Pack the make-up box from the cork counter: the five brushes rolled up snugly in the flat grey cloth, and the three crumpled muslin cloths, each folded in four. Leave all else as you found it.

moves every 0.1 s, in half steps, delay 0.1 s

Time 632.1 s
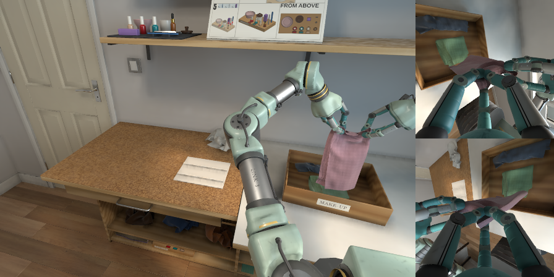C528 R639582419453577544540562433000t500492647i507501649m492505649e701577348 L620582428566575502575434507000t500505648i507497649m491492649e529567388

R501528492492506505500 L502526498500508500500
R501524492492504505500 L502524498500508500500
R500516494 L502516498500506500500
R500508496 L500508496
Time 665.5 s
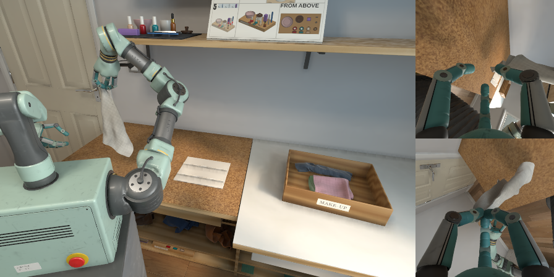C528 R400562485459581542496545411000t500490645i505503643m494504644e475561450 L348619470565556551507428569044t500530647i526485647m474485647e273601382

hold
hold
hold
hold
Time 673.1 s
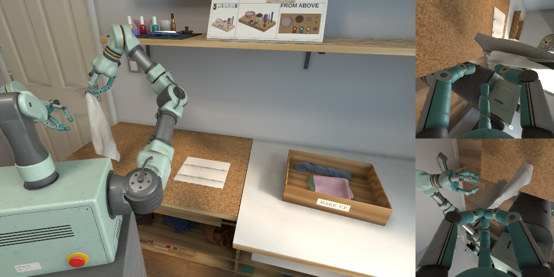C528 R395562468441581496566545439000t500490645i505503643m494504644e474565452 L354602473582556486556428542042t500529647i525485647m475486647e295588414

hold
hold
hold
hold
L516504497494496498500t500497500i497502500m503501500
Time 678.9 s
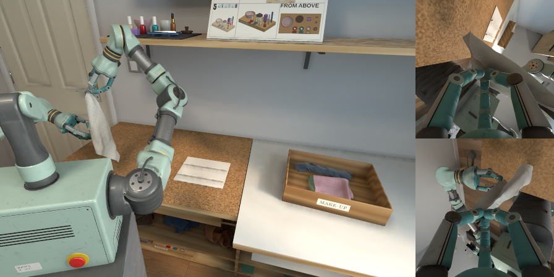C528 R395562468441581496566545439000t500490645i505503643m494504644e474565452 L378613472588544484541444572004t500510647i508495647m491495647e299601418

Lt500494499i494503499m505503499
Lt500493499i493503499m507504499
Lt500496498i495502497m505503497
L502496498t500491496i489506494m511507494
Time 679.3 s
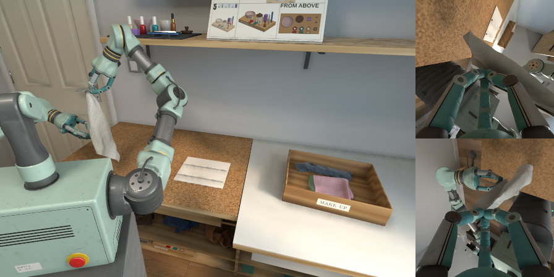C528 R395562468441581496566545439000t500490645i505503643m494504644e474565452 L377613472588544484541444572000t500506648i507497649m491494649e298601418

Lt500487493i483509490m517510490
Lt500485492i481511488m519511488
hold
hold
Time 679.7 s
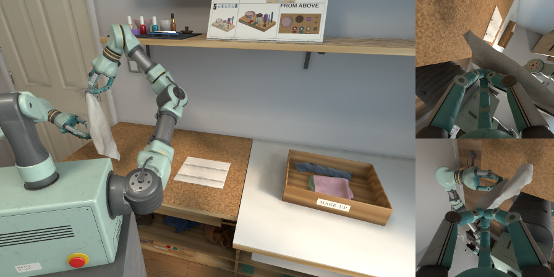C528 R395562468441581496566545439000t500490645i505503643m494504644e474565452 L378613472588544483541444572000t500505648i506497649m492495648e299601418

hold
hold
B497502494
B492505481
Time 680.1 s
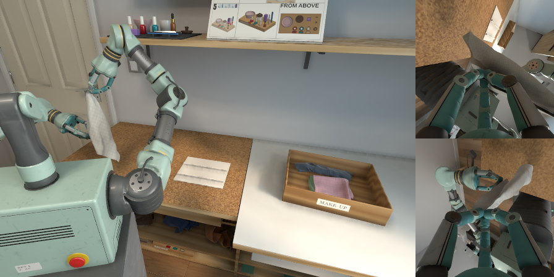C528 R395562468441581496566545439000t500490645i505503643m494504644e474565452 L378613472588544483541444572000t500505648i506497649m492495648e299601418

B486509464
B480513450
B476517439
B473519431
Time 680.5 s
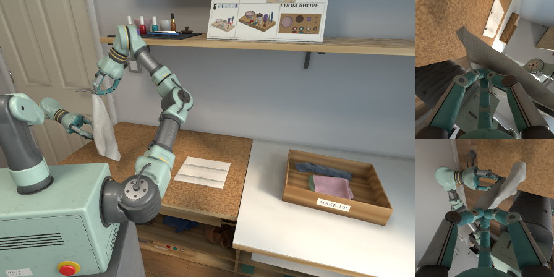C528 R404562464441581502560545433000t500490645i505503643m494504644e481565440 L387613469586544475548445568000t500505648i506497649m493495648e303601422

B472520427
B472519428
B474518433
B477516441
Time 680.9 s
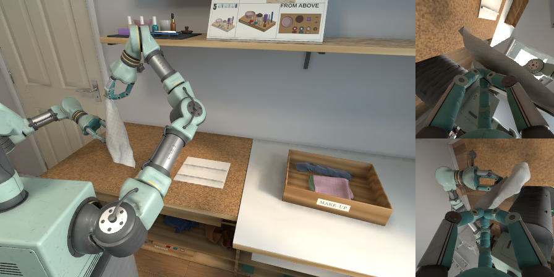C528 R421562450443581514545545423000t500490645i505503643m494504644e492565412 L406613459579544458561444557000t500505648i507497649m494495648e314601431

L500500500 B482512453
B488508468
B494504485
hold
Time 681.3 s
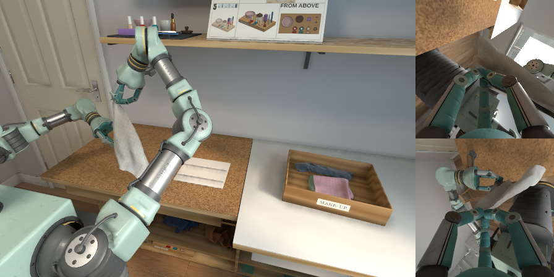C528 R432562438445581522533545417000t500490645i505503643m494504644e496565390 L418613450573544447568444547000t500505648i507497649m494495648e324601435

hold
hold
hold
hold
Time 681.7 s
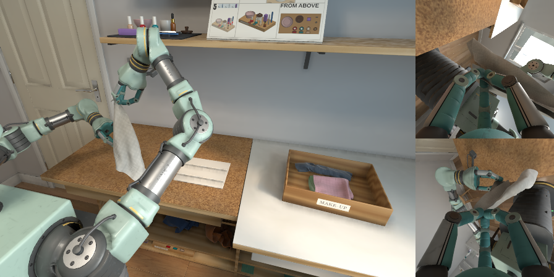C528 R432562439445581522533545417000t500490645i505503643m494504644e496565390 L418613450573544447568444547000t500505648i507497649m494495648e323601435

hold
hold
hold
hold
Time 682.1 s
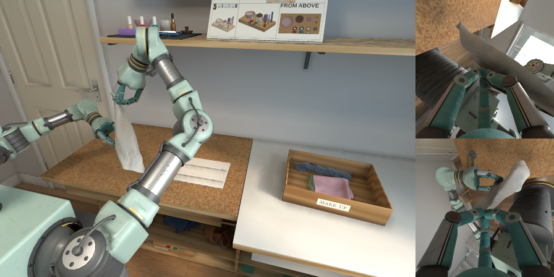C528 R432562439446581522533545417000t500490645i505503643m494504644e496565390 L418613450573544447568444547000t500505648i507497649m494495648e323601435

hold
hold
hold
hold
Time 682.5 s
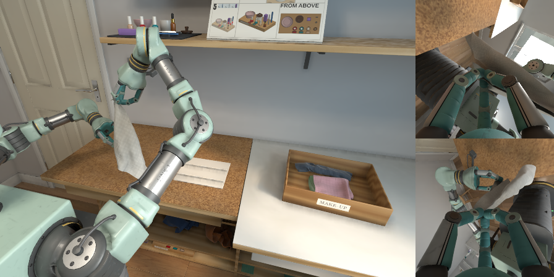C528 R432562439446581522533545417000t500490645i505503643m494504644e496565390 L418613450573544447568444547000t500505648i507497649m494495648e323601435

hold
hold
hold
hold
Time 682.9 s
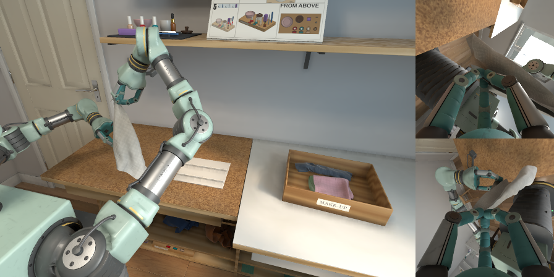C528 R432562439446581522533545417000t500490645i505503643m494504644e496565390 L418613450573544447568444547000t500505648i507497649m494495648e323601435

hold
hold
hold
hold
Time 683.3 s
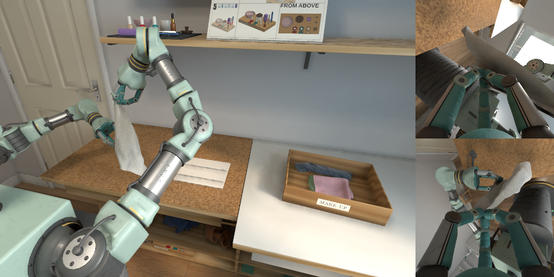C528 R432562439446581522533545417000t500490645i505503643m494504644e496565390 L418613450572544447568444547000t500505648i507497649m494495648e323601435

hold
hold
hold
hold
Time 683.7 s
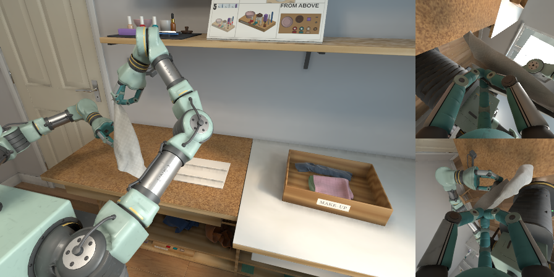C528 R432562439446581522533545417000t500490645i505503643m494504644e496565390 L418613450572544447568444547000t500505648i507497649m494495648e323601435

hold
hold
hold
hold
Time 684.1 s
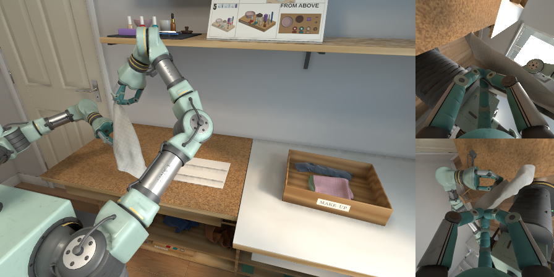C528 R432562439446581522533545417000t500490645i505503643m494504644e496565390 L418613450572544447568444547000t500505648i507497649m494495648e323601435

hold
hold
hold
hold
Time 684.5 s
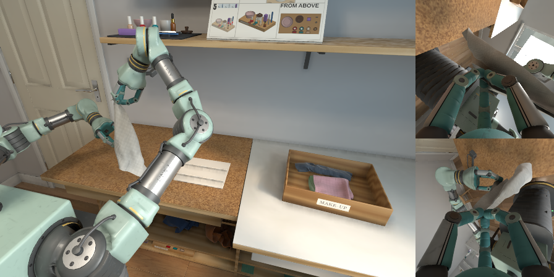C528 R432562439446581522533545417000t500490645i505503643m494504644e496565390 L418613450573544447568444547000t500505648i507497649m494495648e323601435

hold
hold
hold
hold
